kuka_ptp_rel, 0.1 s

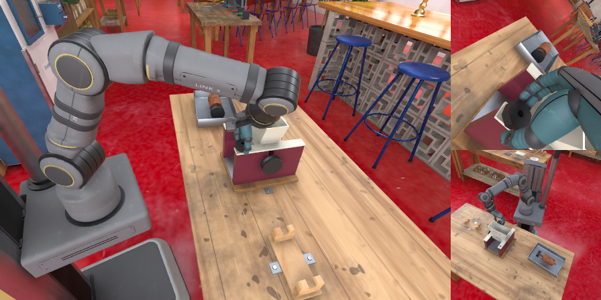R joints 37 19 3 82 34 92 -112, 428 -143 158, 0 0 -100, 26 97 0, 45, tips 13 10 104, 18 68 105, 4 67 105. Torso joints 436. Camera 154 -511 516, 40 65 -64, 87 -49 4

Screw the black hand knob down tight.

PTP_REL {A1 -0.30, A2 -3.51, A3 -0.85, A4 4.50, A5 1.26, A6 -5.60, A7 5.80}
GRIP(36.2)
SET_thumb({thumb_x 0.0, thumb_y 1.0, thumb_z 0.0})
SET_index({index_x 0.0, index_y -1.1, index_z 0.0})
SET_middle({middle_x 0.0, middle_y -1.1, middle_z 0.0})
